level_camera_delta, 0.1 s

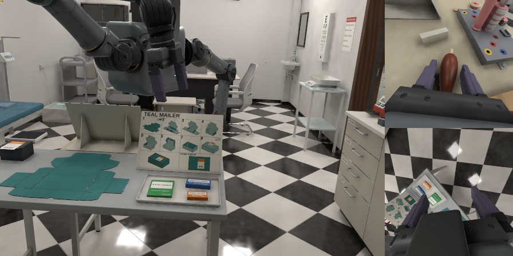R -49 164 902, 21 97 9, -52 19 -84, 94. L -54 655 1903, -77 55 33, 39 -1 92, 52. Base. Camera 681, 1 28 96, 100 -4 0

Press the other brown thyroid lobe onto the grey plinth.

R500500500 L501500500500500500460
